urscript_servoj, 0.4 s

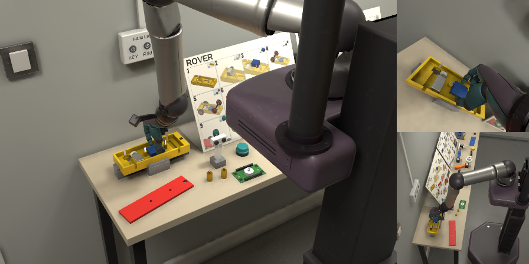R joints -32 83 -14 91 15 -26 20, 538 149 64, -1 0 -100, 100 -2 -1, 23, tips 15 21 124, 16 74 126, 6 44 65, -10 42 58, -22 41 52. Torso joints 936. Base. Camera -474 589 884, 71 -41 -57, -51 -86 -1
servoj([-0.5670, 1.4559, -0.2377, 1.5932, 0.2670, -0.4583, 0.3488])
rq_move(194)
set_thumb([0.015, 0.021, 0.124])
set_index([0.016, 0.074, 0.126])
set_middle([0.006, 0.044, 0.065])
set_ring([-0.010, 0.042, 0.058])
set_little([-0.022, 0.041, 0.052])
set_torso([0.936])
set_base([0.000, 0.000, 0.0000])

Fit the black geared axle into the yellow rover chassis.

servoj([-0.5520, 1.3435, -0.2375, 1.6960, 0.2297, -0.4549, 0.3446])
rq_move(193)
set_thumb([0.015, 0.020, 0.124])
set_index([0.016, 0.073, 0.126])
set_middle([0.006, 0.044, 0.066])
set_little([-0.021, 0.041, 0.053])
set_base([0.000, 0.000, 0.0002])
